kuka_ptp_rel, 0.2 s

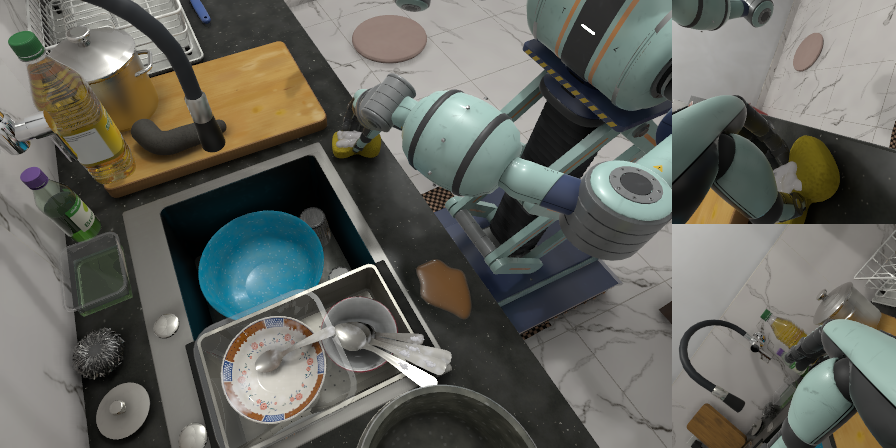R joints 21 54 12 133 -118 53 -77, 507 -260 439, 46 89 -6, 89 -46 1, 96, tips 15 -12 123, 21 106 124, 4 106 125, -13 107 122. L joints 96 21 -92 88 119 -54 -71, 525 -79 221, 30 -21 -93, 55 84 -1, 26, tips 16 -24 124, 21 -66 125, 4 -65 125, -13 -62 122. Torso joints 257. Camera 783 458 836, -19 -51 -84, -91 41 -5

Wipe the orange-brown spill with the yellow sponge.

R: PTP_REL {A1 0.07, A2 0.01, A3 -0.06, A4 0.07, A5 -0.08, A6 0.05, A7 0.09}
L: PTP_REL {A1 2.15, A2 3.59, A3 0.84, A4 3.14, A5 -0.13, A6 -1.15, A7 2.77}
L: GRIP(14.1)
L: SET_thumb({thumb_x 0.1, thumb_y 4.1, thumb_z 0.4})
L: SET_index({index_x 0.0, index_y -1.2, index_z 0.1})
